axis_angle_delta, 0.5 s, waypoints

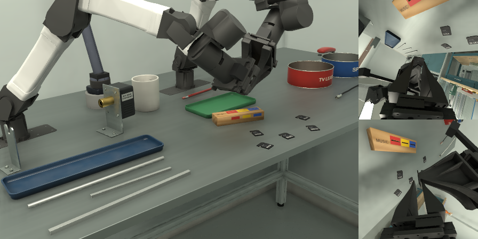R 466 114 966, 20 75 -62, 2 63 77, 16. L 460 136 968, 8 -77 -63, 92 30 -25, 23. Camera 1061 -620 1256, -70 62 -36, 67 74 -4

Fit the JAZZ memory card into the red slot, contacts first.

right position: 0.1 0.1 0.5; rotation: 0.26 0.00 0.97 0.3
left position: 0.0 0.0 0.0; rotation: 0.96 0.11 0.26 0.1; gripper: 2.1
